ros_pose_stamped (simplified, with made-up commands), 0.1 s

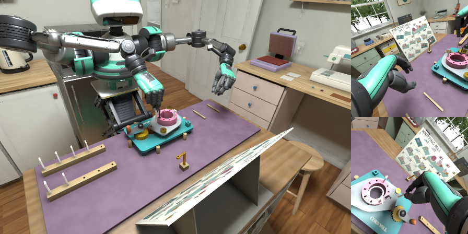R 496 -65 189, 4 2 -100, 97 24 4, 0, tips 16 40 125, 17 54 126, 6 44 65, -10 42 57, -22 41 52. L 519 253 178, 1 -47 -88, -88 41 -23, 31, tips 15 -24 124, 23 -69 125, 6 -70 125, -10 -40 66, -22 -39 60. Base. Camera 1005 -380 558, -64 52 -57, 61 79 4
right_pose: {position: {x: 0.4964, y: -0.0647, z: 0.1891}, orientation: {x: 0.618, y: 0.786, z: 0.018, w: 0.009}}
right_gripper: {position: 0.0000}
right_thumb: {thumb_x: 0.0157, thumb_y: 0.0396, thumb_z: 0.1252}
right_index: {index_x: 0.0170, index_y: 0.0538, index_z: 0.1263}
right_middle: {middle_x: 0.0064, middle_y: 0.0444, middle_z: 0.0646}
right_ring: {ring_x: -0.0103, ring_y: 0.0423, ring_z: 0.0570}
right_little: {little_x: -0.0218, little_y: 0.0415, little_z: 0.0521}
left_pose: {position: {x: 0.5191, y: 0.2530, z: 0.1776}, orientation: {x: 0.500, y: -0.831, z: 0.210, w: 0.122}}
left_gripper: {position: 0.0306}
left_thumb: {thumb_x: 0.0151, thumb_y: -0.0240, thumb_z: 0.1243}
left_index: {index_x: 0.0234, index_y: -0.0695, index_z: 0.1251}
left_middle: {middle_x: 0.0060, middle_y: -0.0697, middle_z: 0.1251}
left_ring: {ring_x: -0.0102, ring_y: -0.0400, ring_z: 0.0659}
left_little: {little_x: -0.0216, little_y: -0.0386, little_z: 0.0596}
base: {forward: 0.0000, left: 0.0000, turn_left: 0.000}

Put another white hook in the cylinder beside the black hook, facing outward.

right_pose: {position: {x: 0.4923, y: -0.0334, z: 0.1942}, orientation: {x: 0.529, y: 0.848, z: 0.027, w: 0.002}}
right_thumb: {thumb_x: 0.0177, thumb_y: 0.0485, thumb_z: 0.1226}
right_index: {index_x: 0.0182, index_y: 0.0442, index_z: 0.1231}
right_ring: {ring_x: -0.0104, ring_y: 0.0426, ring_z: 0.0567}
right_little: {little_x: -0.0213, little_y: 0.0407, little_z: 0.0528}
left_pose: {position: {x: 0.5188, y: 0.2531, z: 0.1773}, orientation: {x: 0.500, y: -0.831, z: 0.210, w: 0.122}}
left_thumb: {thumb_x: 0.0153, thumb_y: -0.0241, thumb_z: 0.1243}
left_middle: {middle_x: 0.0062, middle_y: -0.0703, middle_z: 0.1251}
left_ring: {ring_x: -0.0103, ring_y: -0.0399, ring_z: 0.0659}
left_little: {little_x: -0.0213, little_y: -0.0386, little_z: 0.0597}
